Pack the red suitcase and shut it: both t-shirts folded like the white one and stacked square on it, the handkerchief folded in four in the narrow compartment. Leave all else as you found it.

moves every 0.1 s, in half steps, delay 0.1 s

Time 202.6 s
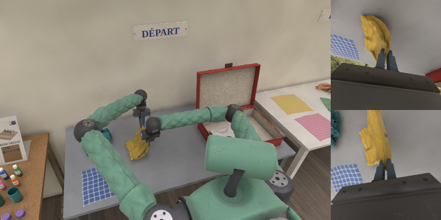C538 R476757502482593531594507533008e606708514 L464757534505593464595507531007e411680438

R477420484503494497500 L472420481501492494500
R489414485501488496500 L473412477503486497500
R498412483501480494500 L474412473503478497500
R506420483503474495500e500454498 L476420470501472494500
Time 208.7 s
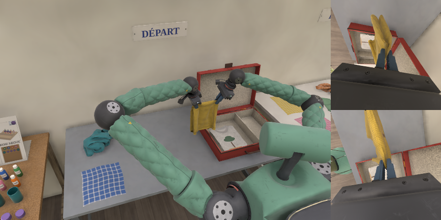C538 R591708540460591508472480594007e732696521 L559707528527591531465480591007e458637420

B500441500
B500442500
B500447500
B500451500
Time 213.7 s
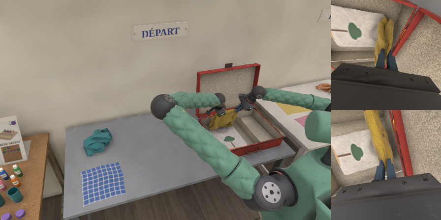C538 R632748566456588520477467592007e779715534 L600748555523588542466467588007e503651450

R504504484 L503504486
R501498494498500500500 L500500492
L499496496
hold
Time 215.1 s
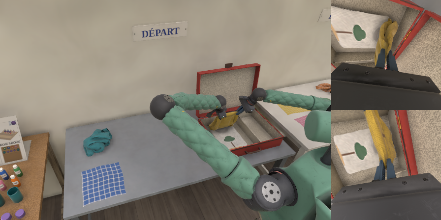C538 R633750563457588519477469592007e780716533 L601750552524588541466468588007e503651449

R513510456 L511510455e498508501
R513512454 L513512456e496508501
R513516456 L513516456e497510503
R512518460 L512518458e499512506
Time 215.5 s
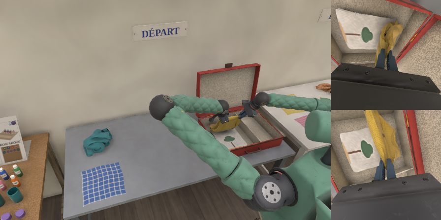C538 R636753554456588520477468592007e784717531 L603752543524588541466468588007e502650448

R510520459498500500500 L512520458498500500500e497512505
R510524457499498498500 L512524458496500499500e496518507
R512526460499498498500 L511526462e498518510
R511528462496498499500 L511530462496500499500e497518512
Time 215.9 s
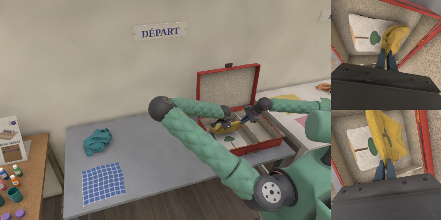C538 R638758546457588519476469592007e787720529 L606758535524589540466469589007e501652447

R511528464496500499500 L509530463496500499500e497520512
R510530465495500497500 L509530463497500497500e499524512
R511532464495498497500 L508532465495500497500e497528512
R508534465492498498500 L508532467492502498500e489546512
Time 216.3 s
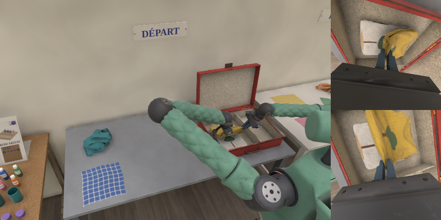C538 R641765539458589515476473593007e789722527 L608764528525589537465472590007e500655448

R508536467490498498500 L508534467490502498500e481564510
R507534471491498496500 L507536469491502496500
R507536471489496495500 L507538471489502495500
R508536475487496495500 L508538475487502495500
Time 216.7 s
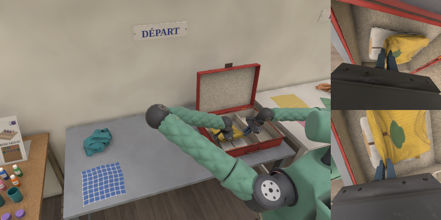C538 R643773532460591509474479594007e790726526 L610773521528591530467479592007e497665449

R508538477485496494500e493510502 L508538477484502496500
R507532481487498495500e493510502 L505530481486502497500
R503520488491498496500 L503522486491500496500
R500510490494498499500 L500512490495500497500
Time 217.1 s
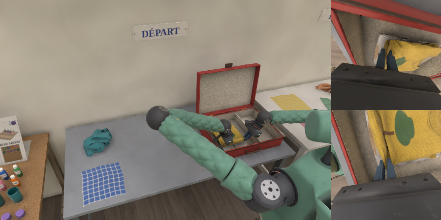C538 R644781528463593499472490595007e790728525 L612780517531593521468489594007e497669452

hold
L499496498
hold
R500498500
hold
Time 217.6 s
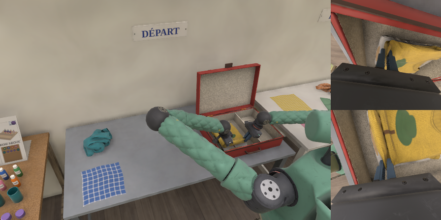C538 R644782527463593497471491595007e790729525 L612781517532593520468491594007e497671452

L499500498
hold
hold
hold
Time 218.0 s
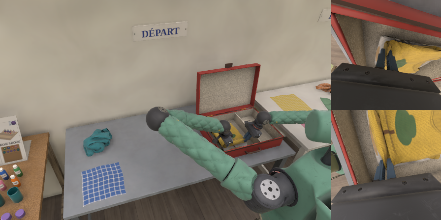C538 R644782528463593497471491595007e790729525 L612782517532593520468491594007e497671452

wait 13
R501498496500500500511 L501498496500500500511
R502498492500500500517 L501498494498500500517
R503496488499500498500 L502498490
R503494486497498497500 L503496486496500499500
R505494481494498499500 L505496481494502499500
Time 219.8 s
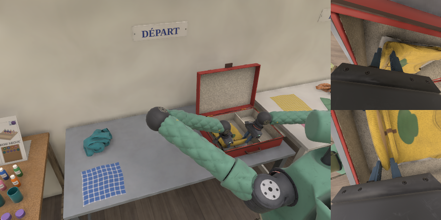C538 R645782526464593496471492595024e790729525 L612782516532593519468492594024e497671452

R506494477492498498500 L506494477492502498500e505500505
R506494475491498496500 L508494473490502498500
R508492475491498496500 L508492473490502498500
R507488479490498498500 L506488477491502496500
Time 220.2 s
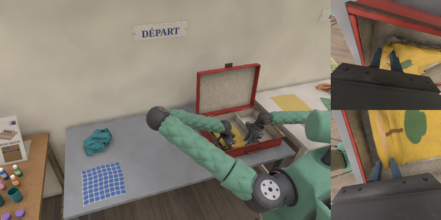C538 R646781522465593490469499595024e791729525 L614781511533593512469499595024e497670452

R504482484492498498506 L504482482493502496506
R500468490495500497500 L502468490494500499500
R499456494497500497508 L499456496496500499508
R500452498 L497452497498502500500e498482489
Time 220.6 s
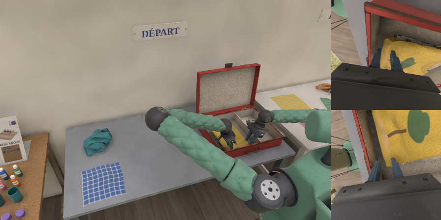C538 R647775519467593485469504595032e791726526 L614775509535593507470504595032e496668449

R501452502502498499504 L492452498501504502504
R504438511505496497500e491466512 L487434503505504505500
R503424515507494498504 L480420506506506508505
R502414519509494496500 L475410508506510510500
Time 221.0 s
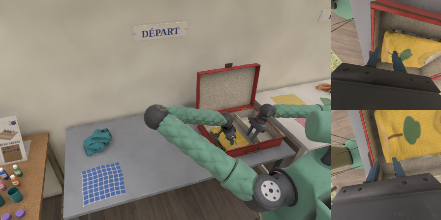C538 R648765521469594486467503594040e790722527 L612764509533594508472501596041e495663446

R501420521509492496504 L473416510506512510504e500464475
R500420527507484496500 L470418515505518512500e503466480
R501422531504476493505 L467422519503526513504e503474486
R500424535504472491500 L464426522501530515500
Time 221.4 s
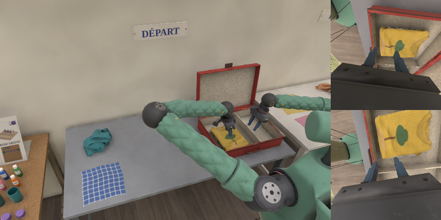C538 R648748527473596489458499591049e788713529 L606746512526596509484496599049e494654439

R497428538504472491504 L461430526501528515504
R496430542504472493500 L458434529501528515500
R495430546506470493505 L455432532503530515505e510484502
R496436550506472491500 L455438534503530513500e511484505
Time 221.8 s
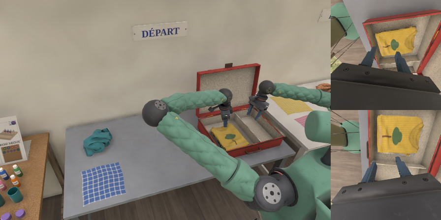C538 R648733536481597487440499580058e782706533 L598732519517598504506495600058e495649436

R494440550504474491500 L455442534501528513500
R495450546504478493500 L460454531501522513500
R494466532503484497500 L470470524502516509500
R498482516502492499500 L485484511501508504500
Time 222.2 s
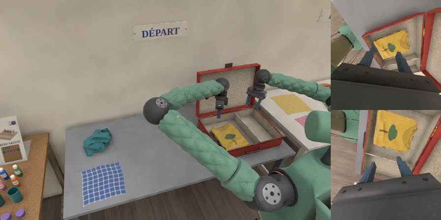C538 R647722547489598487426501568058e774699537 L589721526509600503525495597058e496645435

hold
L500498498
hold
hold
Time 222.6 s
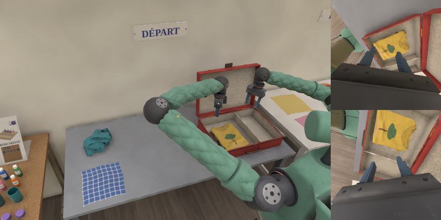C538 R647720548489599487425501566058e773698537 L588720527508600503527495596058e497645435

B500503500
B500509500
B501516500
B501523500
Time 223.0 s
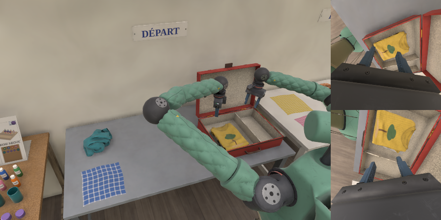C538 R645720547489599487425500566058e771698537 L586720527508600503527495596058e495645435

B501530500
B501536500
L499496496 B502541500
B502546500
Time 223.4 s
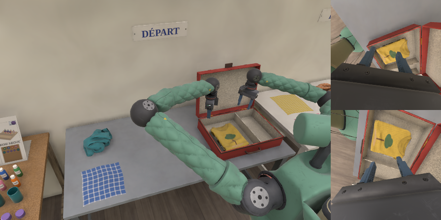C538 R629720543489599487425500566058e755698532 L570720522508600503527495596058e479645430

B502552500
B502556501
B502559501
B502561501
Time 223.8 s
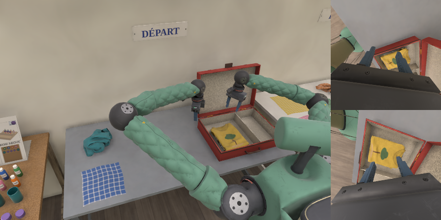C538 R606720536489599487425500566058e732698526 L547720515508600503527495596058e456645423

B502565501
B502565501
B502567500
B503566500
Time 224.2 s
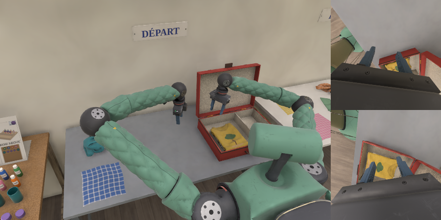C538 R582720529489599487425501566058e712698520 L523720508508600503527495596058e436645416

B503566501
B502564501
B502563501
B502560500
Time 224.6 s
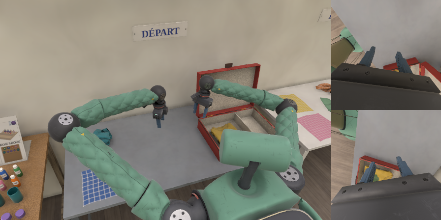C538 R555720521490599487424501566058e685698512 L496720500508600503527495596058e409645408

B502556500
B502553500
B502548501
B502543501
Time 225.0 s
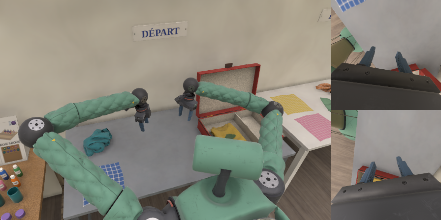C538 R530720513490599487424501565058e657698503 L471720492508600503527495596058e381645399

B501537500
B501531500
B501525500
B501518500
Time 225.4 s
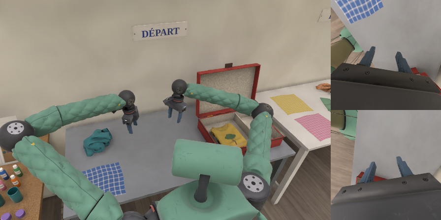C538 R516720509490599487424501565058e643698499 L457720488508600503527495596058e367645395

B500510500
hold
hold
hold
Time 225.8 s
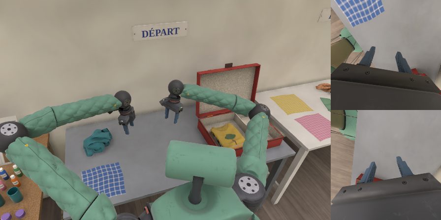C538 R514720508490599487424501565058e641698498 L455720487508600503527495596058e365645395

hold
hold
L494498499
L483498504498508500500
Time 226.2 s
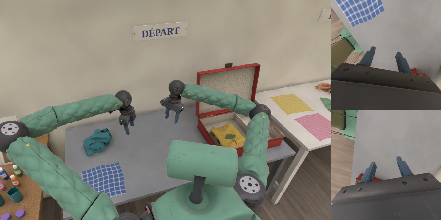C538 R514720508489599487424500565058e641698498 L455720487508600503527495596058e365645394

L466498512496516499500
L445498524496524501500
L429500532494530501500
L423502539492532500500e497530520
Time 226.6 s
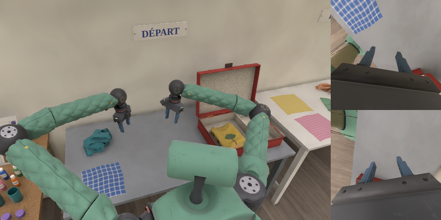C538 R514720508489599487424500565058e641698498 L446720491508600499540498592058e363649394

L420504543492534500500e502526525
L420504543493536502500e505526530
L423504545493534502500e506530534
L423506547494534501500e511528540
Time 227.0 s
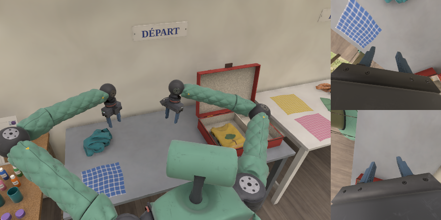C538 R514720508490599487424501565058e641698498 L429721501507599491562503579058e362654396

L424508550494532499500
L423508554495528497500
L425510554497526495500
L427514555497524495500e521530550
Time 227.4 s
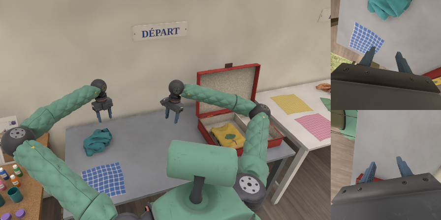C538 R514720508490599487424501565058e641698498 L413724513506599484578505563058e363659402

L427514557497524495500
L430516559497524495500
L430518559497524495500
L434520562497522495500
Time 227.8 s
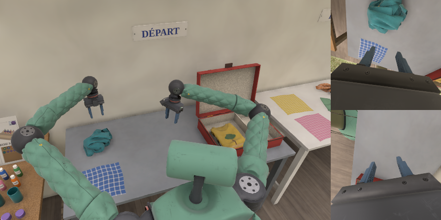C538 R514720508490599487424501565058e641698498 L397728525508598480588503547058e366665410

L434520562497522495500e551538578
L449516549499518498500
L463510534500514498500
L484502517
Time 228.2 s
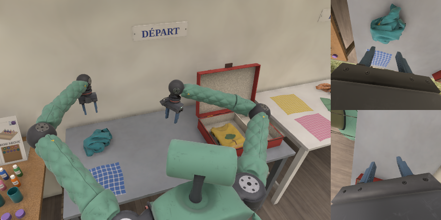C538 R514720508490599487424501565058e641698498 L384732538509597477594500534058e373671421

L495498503
hold
hold
L517504496501486504500
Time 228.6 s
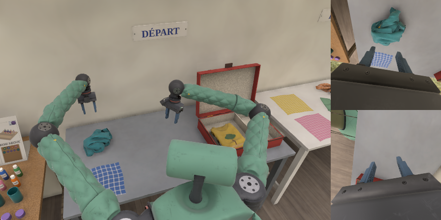C538 R514720508490599487424500565058e641698498 L383732539508597477595500532058e374672423

L534510494502472509500
L541512493504466509500
L537510492506466510500
L535514492506464510500
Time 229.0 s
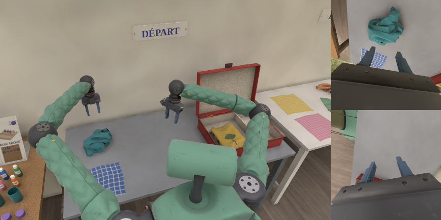C538 R514720508490599487424501565058e641698498 L389735539507598481586504550058e373671422

L535516492504464509500e511502513
L531518491504466509500e513500515
L530518493504466509500
L529522492504466509500
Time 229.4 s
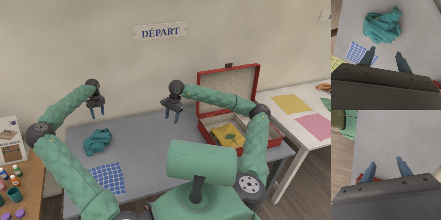C538 R514720508490599487424501565058e641698498 L396739537504599485570508571058e372669420

L527524492504466509500
L523524489504466509500
L519524490504466507497
L517526490504466509500
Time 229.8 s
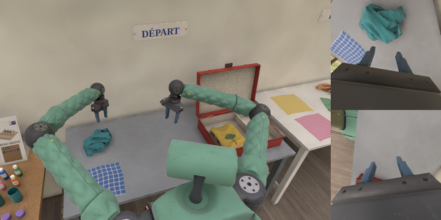C538 R514720508490599487424501565058e641698498 L402746536500599489546510588058e372668419

L517526490504466509500e513504515
L515526489506466510500
L511526488504466509500
L507528489504466509500
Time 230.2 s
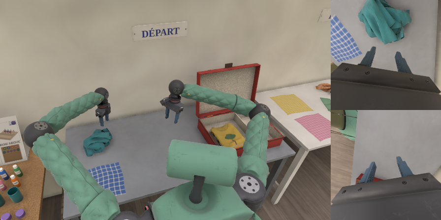C538 R514720508489599487424500565058e641698498 L405752534495600491521509597055e372667419

L505530489504466509500
L505532489506466508500
L505536489506466508500
L501538488506466508500e510516519
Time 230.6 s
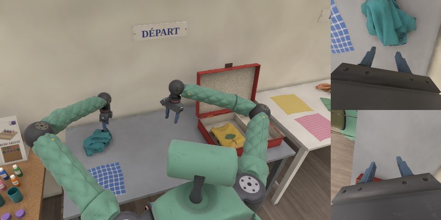C538 R514720508490599487424501565058e641698498 L406760532491599493495506600055e372668419

L502540490507466506500e512514519
L500542490507466506500
L500542490506468508500
L500524492503480505500
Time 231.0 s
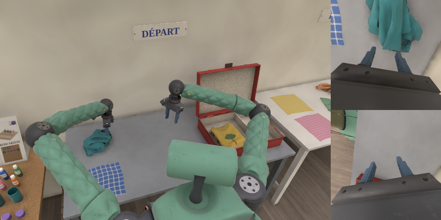C538 R514720508490599487424500565058e641698498 L406768530488599495473502596055e373668420

hold
hold
hold
L500498498
L498514500
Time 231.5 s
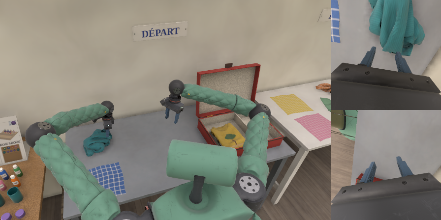C538 R514720508489599487424500565058e641698498 L406770530487599495468500595055e373669420

L494542501
L492556500
L494554499
L497540497
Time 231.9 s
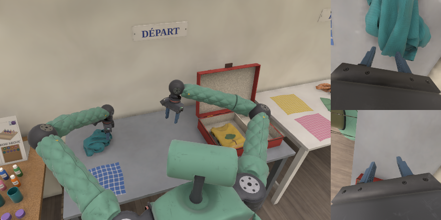C538 R514720508490599487424501565058e641698498 L405779531487599495468501595055e373673422

L499530496e513524522
L500514498e514518520
L500504498
hold
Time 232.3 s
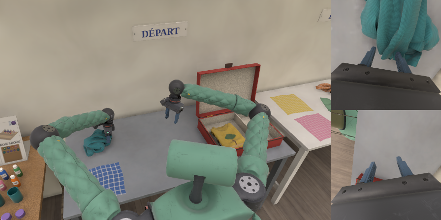C538 R514720508489599487424500565058e641698498 L405786530487599495468500595055e374676424

L500496498502500500489
hold
L500496498500500500500
L499498498500500500497
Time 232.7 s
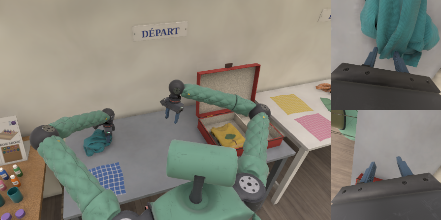C538 R514720508490599487424501565058e641698498 L405786530487599496468500595044e373676423

L500498498500500500490
hold
L500496498500500500510
hold
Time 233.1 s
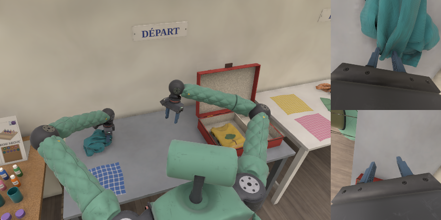C538 R514720508489599487424501565058e641698498 L405786530487599495468500595034e374676424

hold
hold
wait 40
L499498498500500500490
hold
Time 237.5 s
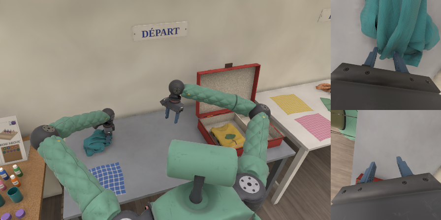C538 R514720508490599487424500565058e641698498 L405786530487599495468500595044e374676424

hold
L501498496500500500497
hold
L500496498
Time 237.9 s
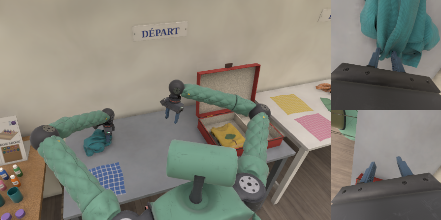C538 R514720508490599487424501565058e641698498 L405786530487599495468500595031e373676424

L500496498500500500490
L500496498
hold
hold
L500496498500500500490
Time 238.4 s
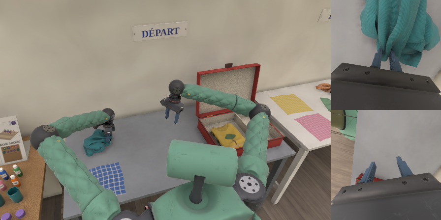C538 R514720508489599487424500565058e641698498 L405786530487599495468500595022e374676424

hold
L499498498500500500497
hold
L500498498502500500495
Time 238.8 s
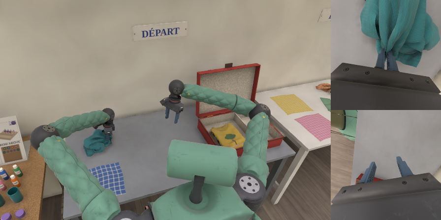C538 R514720508489599487424500565058e641698498 L405786530487599495468500595008e374676424

L500496498
hold
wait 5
L499496496
hold
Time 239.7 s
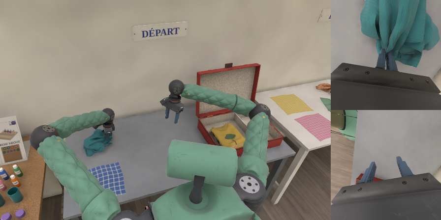C538 R514720508490599487424501565058e641698498 L405786530487599496468500595006e373676424

hold
hold
hold
R503496497499502504500 L497478497500500498500
R505492497496506509500 L495456497
